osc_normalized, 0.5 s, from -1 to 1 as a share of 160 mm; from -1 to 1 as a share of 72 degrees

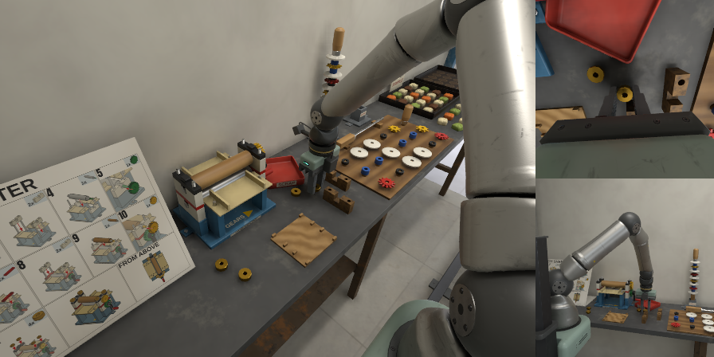R 478 -276 27, 0 0 -100, 0 -100 0, 25. Base. Camera 111 284 569, 55 -56 -62, -70 -72 2

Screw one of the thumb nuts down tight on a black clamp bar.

[0.041, 0.056, 0.579, -0.001, -0.002, 0.045, 0.73, 0.000, 0.000, 0.000]
